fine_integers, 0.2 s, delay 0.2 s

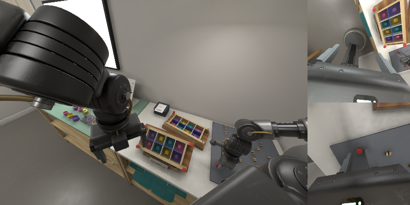R 209 -491 908, 0 0 -100, 61 -79 0, 38. L 316 -20 1240, 0 0 -100, 0 -100 0, 110. Base. Camera 130 -36 1548, 73 -32 -60, -40 -91 0
20927,-49123,90803,29709,10205,-63,3817,31605,-1967,123966,-31413,3,6,11000,0,0,0

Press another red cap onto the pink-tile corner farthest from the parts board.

21223,-49284,89577,29709,10199,-62,3817,31604,-1945,123964,-31411,5,4,11000,2,0,1
